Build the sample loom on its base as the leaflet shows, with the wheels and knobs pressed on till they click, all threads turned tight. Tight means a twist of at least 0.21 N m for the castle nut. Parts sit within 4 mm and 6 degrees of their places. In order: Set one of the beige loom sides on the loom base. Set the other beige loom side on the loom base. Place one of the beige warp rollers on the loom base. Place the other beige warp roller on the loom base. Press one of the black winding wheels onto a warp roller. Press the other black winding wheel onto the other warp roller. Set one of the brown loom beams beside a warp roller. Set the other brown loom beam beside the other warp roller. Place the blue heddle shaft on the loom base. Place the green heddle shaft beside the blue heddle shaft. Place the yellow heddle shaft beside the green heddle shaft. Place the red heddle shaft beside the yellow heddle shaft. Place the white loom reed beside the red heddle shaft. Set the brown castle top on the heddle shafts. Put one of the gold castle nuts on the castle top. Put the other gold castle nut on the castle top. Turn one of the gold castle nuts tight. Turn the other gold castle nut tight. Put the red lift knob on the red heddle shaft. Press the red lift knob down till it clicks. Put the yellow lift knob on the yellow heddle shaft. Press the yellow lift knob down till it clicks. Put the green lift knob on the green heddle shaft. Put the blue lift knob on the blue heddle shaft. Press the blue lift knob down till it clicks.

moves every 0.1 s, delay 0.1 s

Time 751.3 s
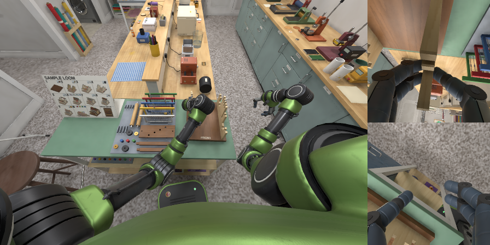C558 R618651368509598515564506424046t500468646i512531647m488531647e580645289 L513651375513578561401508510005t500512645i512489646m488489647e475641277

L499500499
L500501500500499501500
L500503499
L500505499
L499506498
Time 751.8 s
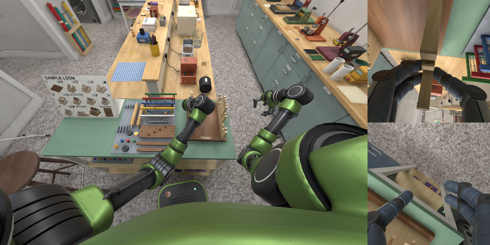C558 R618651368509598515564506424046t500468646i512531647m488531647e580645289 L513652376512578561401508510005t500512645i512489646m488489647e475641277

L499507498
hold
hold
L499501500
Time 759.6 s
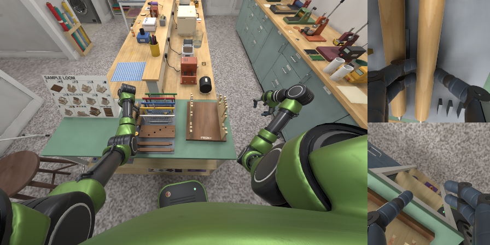C558 R618651367509598515564506424046t500468646i512531647m488531647e580645289 L407687385510599500401510500021t500514643i512476646m488476646e433631299

hold
hold
L500484499500502500500
L502468500501505500500
L508447502502510500500
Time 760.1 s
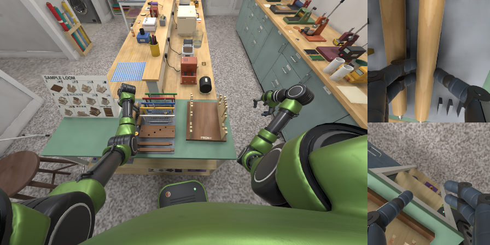C558 R618651367509598515564506424046t500468646i512531647m488531647e580645289 L407686385510599500401510501021t500514643i512476646m488476646e433631299

L517433503503516500500
L529426506504520501500
L540425509504524501500
L552431513505526502500t500474486
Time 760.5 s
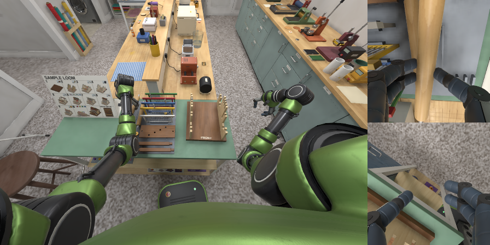C558 R618651367509598515564506424046t500468646i512531647m488531647e581645289 L412666387510600502402509517021t500514643i512477646m488476646e435631300

L562439517505527502500
L571453521506527503500
L577465524506526504500
L581475526506525505500
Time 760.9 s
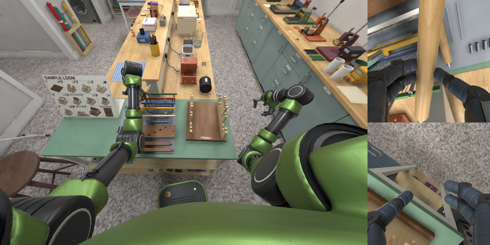C558 R618651367509598515564506424046t500468646i512531647m488531647e580645289 L431648393508600505410505544021t500514643i512477646m488476646e442628303

L583482525506525505500
L586486523506524505500
L587489520506524505500
L588490517506523504500
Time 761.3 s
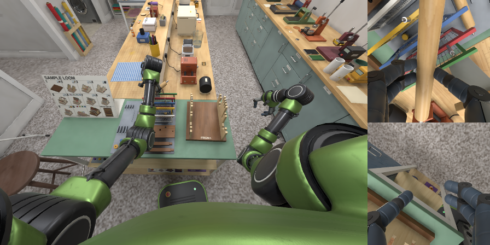C558 R618651367509598515564506424046t500468646i512531647m488531647e580645289 L453643400504600508423498564021t500514643i512477646m488476646e454624306

L589491513506523504500
L590492509507523504500
L590493505507524505500
L590495500508524505500
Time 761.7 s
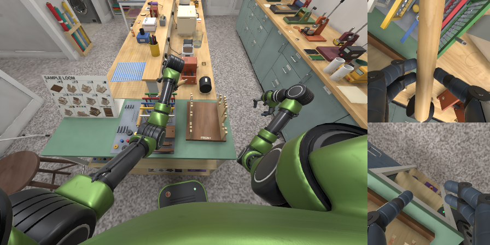C558 R618651367509598515564506424046t500468646i512531647m488531647e580645289 L484641406501599514443489582021t500514643i512477646m488476646e466620307

L590498496508524505500
L589506491508524505500
L587514488508525505500
L582527484509526506500t500475487i500527489
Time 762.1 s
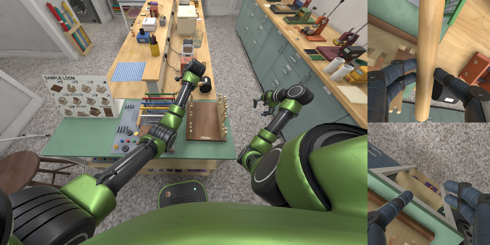C558 R618651367509598515564506424046t500468646i512531647m488531647e580645289 L511641405500598522467480592021t500514643i512477646m488476646e478617304

L575539483510526506500
L562548481509524505500
L548552482508520504500
L531549485506514503500
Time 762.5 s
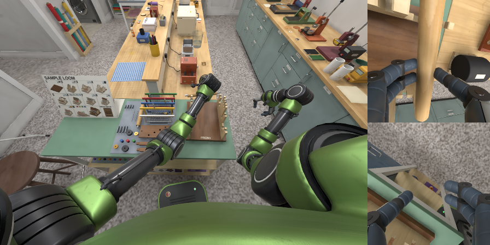C558 R618651367509598515564506424046t500468646i512531647m488531647e580645289 L533652401500595530493470595021t500515644i512477646m488477646e485619298

L517542490504509502500
L506528494
L502515496
hold
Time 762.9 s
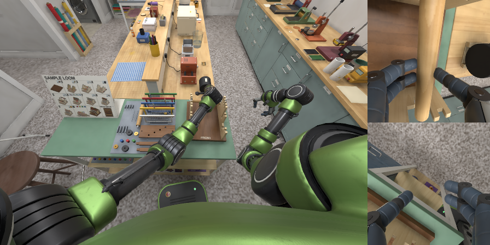C558 R618651367509598515564506424046t500468646i512531647m488531647e580645289 L540665399501594534504466594021t500515644i512477646m488477646e487623294

L499501498
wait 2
L500501499500499499500
L501505499
L501511499
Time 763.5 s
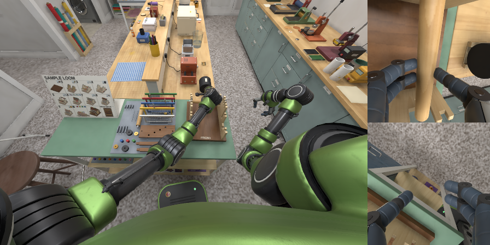C558 R618651367509598515564506424046t500468646i512531647m488531647e580645289 L540666398501594534504466594021t500515644i512477646m488477646e486624293

L500518499
L499522499
L499523499
L499517498
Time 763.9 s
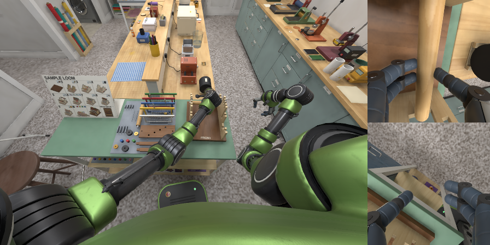C558 R618651367509598515564506424046t500468646i512531647m488531647e580645289 L540671399502594534503466594021t500515644i512477646m488477646e487623293

hold
hold
hold
hold
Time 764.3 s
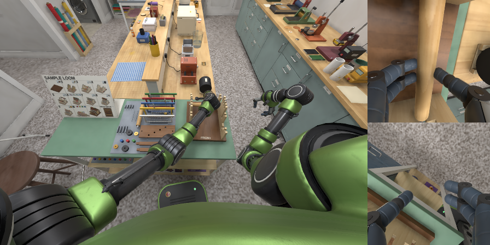C558 R618651367509598515564506424046t500468646i512531647m488531647e580645289 L540675399502594534503466594021t500515644i512477646m488477646e487623293

Lt500487495i500514496m500514496
Lt500499500i500501500m500500501
Lt500501500i500499500m500499500
Lt500502500i500497500m500497500
Lt500503499i500497499m500497499
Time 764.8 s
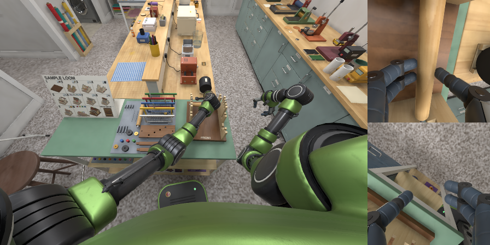C558 R618651368509598515564506424046t500468646i512531647m488531647e580645289 L541675399502594534503466594024t500517644i512475646m488475647e487623294

Li500496500m500496500
L499499499t500503500i500498500m500498500
Lt500506500i500501500m500501500
Lt500507501
